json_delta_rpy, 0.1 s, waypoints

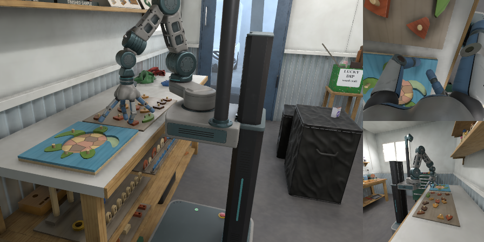R 363 84 874, 0 1 -100, -79 61 0, 26, tips 0 -23 158, 124 0 138, 0 23 157, -124 0 138. Base. Camera -183 1101 1309, 26 -89 -36, -96 -29 3

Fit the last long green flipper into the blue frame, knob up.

{"arm": {"position": {"x": -8.2, "y": -75.7, "z": 0.0}, "rotation": {"roll": -0.6, "pitch": -0.1, "yaw": -2.3}, "thumb": {"thumb_x": 0.0, "thumb_y": -0.2, "thumb_z": 0.1}, "index": {"index_x": 0.0, "index_y": 0.0, "index_z": 0.2}, "middle": {"middle_x": 0.0, "middle_y": -0.3, "middle_z": 0.2}, "ring": {"ring_x": -0.1, "ring_y": 0.0, "ring_z": -0.5}}, "base": {"forward": 0.2, "left": 0.0, "turn_left": 0.0}}
